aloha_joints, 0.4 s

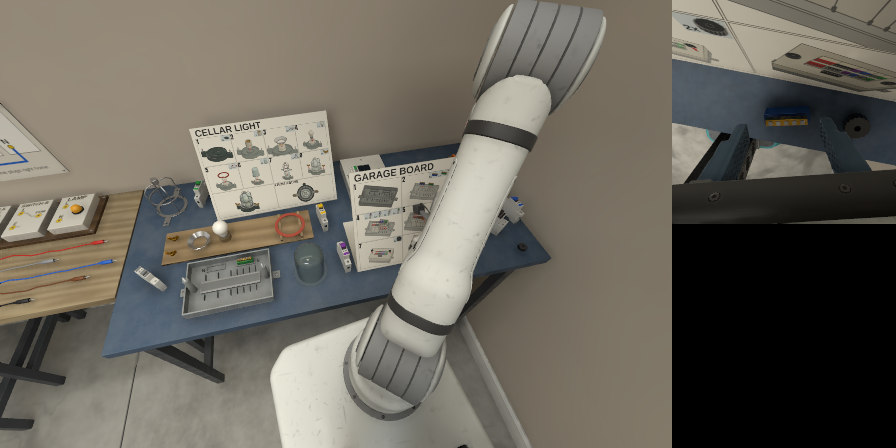R joints 47 32 137 -2 18 -53, 284 -240 48, -9 8 -99, 14 -99 -9, 66. Torso joints 535. Base. Head -19 53. Camera -6 126 758, 57 -20 -80, -33 -94 0
[0.813, 0.557, 2.384, -0.030, 0.320, -0.932, 0.60, 0.535, 0.000, 0.000, 0.000, -0.335, 0.922]

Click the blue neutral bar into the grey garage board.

[0.814, 0.630, 2.373, -0.035, 0.258, -0.923, 0.32, 0.535, 0.000, 0.000, 0.000, -0.335, 0.922]
